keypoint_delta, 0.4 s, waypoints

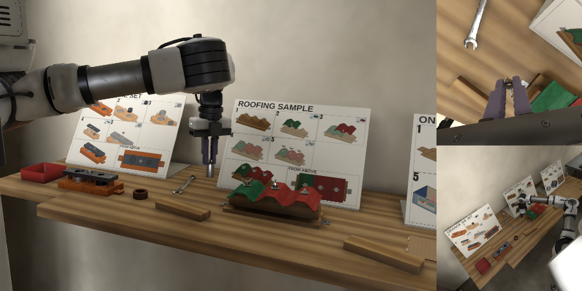R -17 283 1044, 0 100 0, 91 0 41, 12. Base. Camera 396, 1 22 97, 100 -3 0

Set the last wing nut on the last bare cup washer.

R637477426511499505489499495 B500500500
